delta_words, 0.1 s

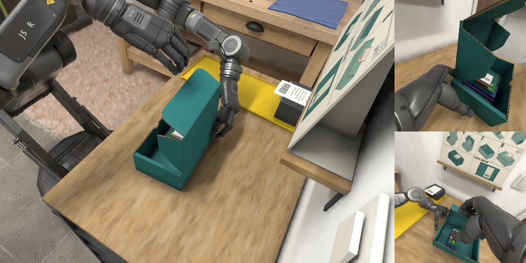R -40 340 489, 29 92 28, 90 -16 -40, 50, tips 15 14 124, 21 79 126, 4 79 125, -13 80 122, -27 82 109. L 64 560 500, -58 74 -33, -47 3 88, 95, tips 15 9 124, 23 -100 126, 7 -102 126, -10 -40 66, -21 -39 59. Base. Camera 611, 5 77 63, 100 -7 0

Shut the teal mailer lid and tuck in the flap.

R right 46 up 5 near 23 tipaway 9 tipright 2 open 1t500500500i500500500m500500500r500500500l500500500 L right 1 open 1t500500501i500497499m500500500r500500499l500500500 B500500500
